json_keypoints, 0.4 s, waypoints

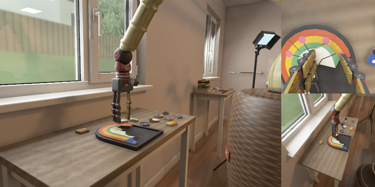R 624 -213 68, 1 -1 -100, -43 -90 0, 54. Camera 296 576 289, 29 -95 -13, -96 -30 2
{"arm": {"points": [622.7, -212.3, 187.6, 639.6, -179.5, 67.5, 607.8, -246.7, 67.6]}}

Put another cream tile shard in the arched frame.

{"arm": {"points": [598.1, -206.2, 177.6, 614.8, -175.5, 57.6, 582.2, -237.0, 57.5]}}
